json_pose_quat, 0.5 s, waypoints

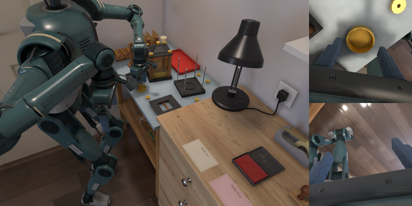R 269 -349 1075, 0 -1 -100, 0 -100 1, 110. L 309 149 823, -1 -1 -100, -49 -87 1, 68. Base. Camera 436 -875 1597, -4 75 -67, 100 5 0
{"right": {"position": [0.269, -0.349, 1.075], "rotation": [0.003, 1.000, 0.001, -0.002], "gripper": 0.110}, "left": {"position": [0.309, 0.149, 0.823], "rotation": [0.007, 0.967, -0.254, -0.003], "gripper": 0.068}, "base": [0.000, 0.000, 0.000]}

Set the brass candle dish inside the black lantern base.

{"right": {"rotation": [0.000, 1.000, 0.000, 0.000]}, "left": {"position": [0.314, 0.148, 0.798], "rotation": [0.007, 0.967, -0.255, -0.003]}}
